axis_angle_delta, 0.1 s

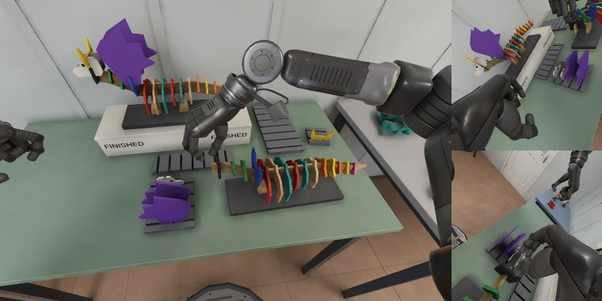R 393 -9 1039, 1 10 -100, -23 97 9, 13, tips 15 32 125, 23 61 125, 6 60 126, -10 40 66, -21 39 59. L 355 329 1086, 0 0 -100, -82 57 0, 22, tips 17 -21 106, 17 -72 108, 6 -44 74, -10 -40 66, -21 -39 59. Base. Head -8 47. Camera 83 -9 1399, 65 -9 -75, -14 -99 0

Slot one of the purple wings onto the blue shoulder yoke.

right position: -0.2 1.6 -0.1; rotation: 0.17 -0.20 0.96 9.2; gripper: 1.2; thumb: 0.0 0.1 0.0; index: -0.1 0.0 0.0; middle: 0.0 0.0 0.0; ring: 0.0 0.0 0.0; little: 0.0 0.0 -0.1
left position: 0.0 0.0 0.0; rotation: -0.46 0.87 -0.16 0.1; gripper: 2.2; thumb: 0.0 0.0 0.0; index: 0.0 0.0 0.0; middle: 0.0 0.0 0.0; ring: 0.0 0.0 -0.1; little: 0.0 0.0 -0.1
base: 0.0 0.0 0.0
head: -0.1 0.0
